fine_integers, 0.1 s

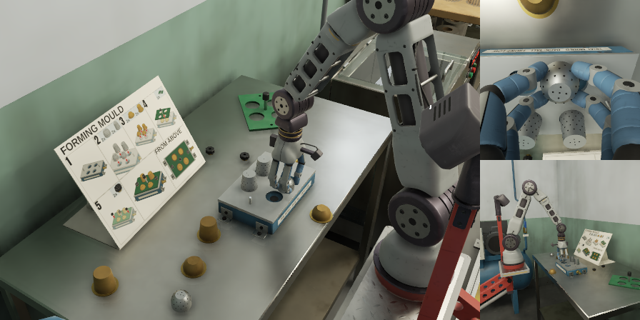R 647 -103 95, 1 1 -100, 0 100 1, 24, tips 19 -20 146, 18 20 146, -18 20 146, -18 -21 146. Base. Camera 185 892 981, 42 -68 -60, -85 -52 0
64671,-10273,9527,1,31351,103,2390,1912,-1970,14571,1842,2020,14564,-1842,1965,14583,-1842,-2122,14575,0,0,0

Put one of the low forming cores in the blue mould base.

66258,-14677,9110,-6,31340,-24,926,1835,-1117,14295,1842,650,14107,-1842,643,14125,-1842,-684,14112,1,-23,-2
